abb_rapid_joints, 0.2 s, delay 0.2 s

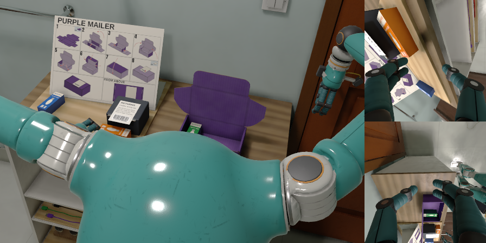R joints 106 68 -95 72 115 -80 -156, 560 -322 224, -1 12 -99, -100 2 1, 30, tips 0 -24 145, 12 23 147, -12 23 147. L joints 54 98 -88 133 0 -47 75, 409 396 59, 71 7 -70, -64 50 -59, 69, tips 0 44 146, 12 -43 147, -12 -43 147. Torso joints 471. Base. Camera -521 -92 995, 75 13 -64, 21 -98 4
T_ROB_R: MoveAbsJ [105.7,68.3,-95.4,72.2,115.3,-80.4,-156.5], vmax, fine, tool0;
T_ROB_R: g_MoveTo 30.2;
T_ROB_R: Set_thumb [0.0,-24.3,145.3];
T_ROB_R: Set_index [11.5,23.1,147.0];
T_ROB_R: Set_middle [-11.5,22.9,146.9];
T_ROB_L: MoveAbsJ [54.5,98.1,-88.0,133.1,-0.4,-46.7,74.6], vmax, fine, tool0;
T_ROB_L: g_MoveTo 69.5;
T_ROB_L: Set_thumb [0.0,43.7,145.7];
T_ROB_L: Set_index [11.5,-42.9,146.8];
T_ROB_L: Set_middle [-11.5,-43.0,146.8];
Set_torso [470.6];
Set_base [0.0,0.0,0.0];

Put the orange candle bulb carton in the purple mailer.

T_ROB_R: MoveAbsJ [105.6,68.3,-95.4,72.1,115.3,-80.3,-156.5], vmax, fine, tool0;
T_ROB_R: Set_thumb [0.0,-24.7,145.4];
T_ROB_R: Set_index [11.5,23.4,147.4];
T_ROB_R: Set_middle [-11.5,23.5,147.2];
T_ROB_L: MoveAbsJ [59.7,95.3,-89.8,137.8,6.8,-54.7,54.4], vmax, fine, tool0;
T_ROB_L: g_MoveTo 69.9;
T_ROB_L: Set_thumb [0.0,43.7,145.6];
T_ROB_L: Set_index [11.5,-43.3,146.8];
T_ROB_L: Set_middle [-11.5,-43.4,146.8];
